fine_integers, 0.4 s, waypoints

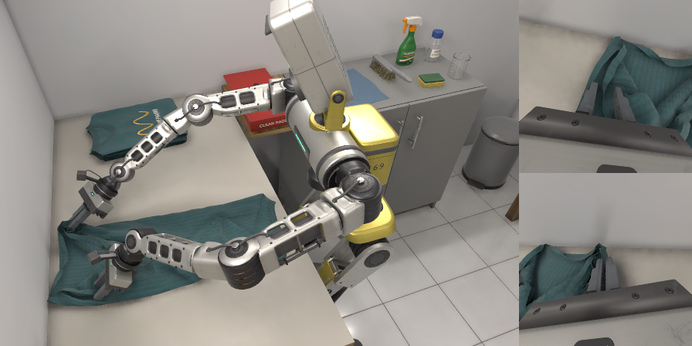R 761 -120 827, 80 33 -50, 38 -92 0, 4. L 686 110 804, 67 0 -74, 1 -100 0, 29. Base. Camera 423 779 1748, -18 -71 -68, -97 25 -1
76053,-11978,82704,-25117,-4981,-14543,404,68559,11027,80403,-29312,-94,-11218,2925,0,0,0

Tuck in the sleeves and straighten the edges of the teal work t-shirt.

76055,-11978,82682,-25125,-4954,-14550,0,68537,10998,80321,-29284,-231,-11204,2325,-23,0,0
